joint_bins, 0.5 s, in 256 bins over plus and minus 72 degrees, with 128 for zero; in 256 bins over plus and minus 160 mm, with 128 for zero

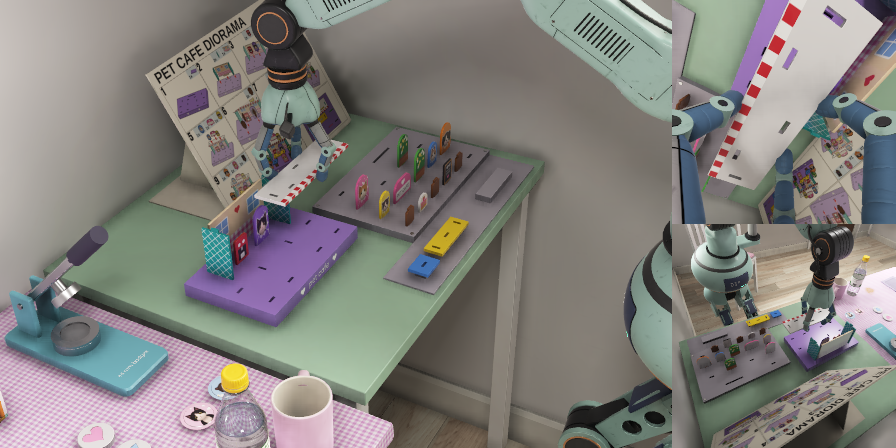R joints 0 39 70 0 63 10, 590 2 144, -2 0 -100, 99 -17 -2, 67, tips 0 -47 147, 33 19 146, -34 20 146. Torso joints 240. Base. Camera 16 1254 981, 31 -76 -57, -93 -35 -4

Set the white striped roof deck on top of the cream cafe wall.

121 159 68 127 157 134 92 128 128 128 128 128 128 128 128 128 128 128 128 128
